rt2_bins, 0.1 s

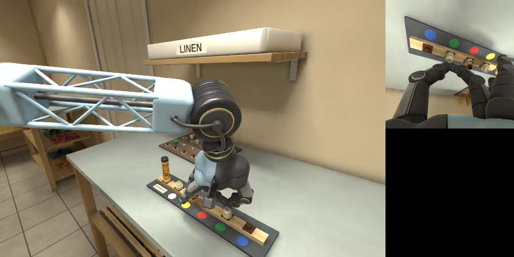R 629 -170 75, 29 19 -94, -55 84 0, 0, tips 0 -10 175, 30 111 168, 0 6 176, -30 111 166. Camera 358 -481 416, 48 81 -33, 85 -52 -5

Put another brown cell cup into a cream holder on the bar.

0 129 130 131 128 128 128 255 128 123 131 128 129 127 128 133 133 128 129 127
